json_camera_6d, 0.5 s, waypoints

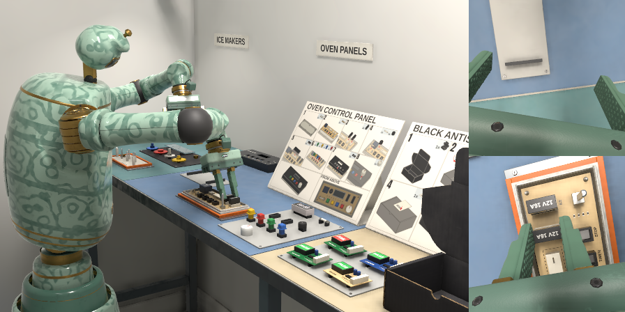R -15 108 1773, 22 97 -13, -85 13 -51, 28. L -163 -82 2105, 10 98 -18, -97 6 -23, 110. Base. Camera 556, 0 -97 -23
{"right": {"position": [-0.015, 0.108, 1.773], "rotation": [0.481, -0.222, -0.848, -0.848, 0.128, -0.515], "gripper": 0.028}, "left": {"position": [-0.163, -0.082, 2.105], "rotation": [0.211, -0.201, -0.957, -0.972, 0.058, -0.226], "gripper": 0.110}, "base": [0.000, 0.000, 0.000]}

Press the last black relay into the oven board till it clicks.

{"right": {"position": [-0.016, 0.108, 1.773], "rotation": [0.481, -0.221, -0.848, -0.848, 0.127, -0.514], "gripper": 0.043}, "left": {"position": [-0.163, -0.082, 2.105], "rotation": [0.210, -0.201, -0.957, -0.972, 0.059, -0.226], "gripper": 0.110}, "base": [0.000, 0.000, 0.000]}
